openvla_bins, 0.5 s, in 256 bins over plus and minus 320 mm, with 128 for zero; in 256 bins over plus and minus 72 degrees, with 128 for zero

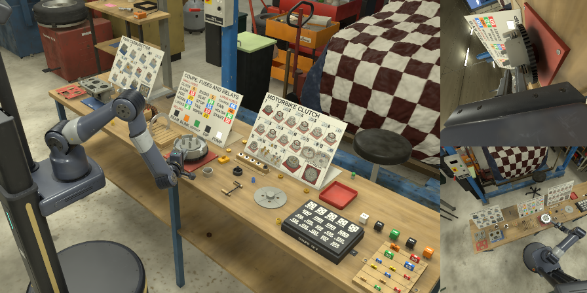R -159 28 1823, 25 -47 85, -2 87 49, 10. Base. Camera 1099, 0 -84 -55

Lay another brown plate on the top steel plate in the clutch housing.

113 107 132 108 136 116 24 128 128 128
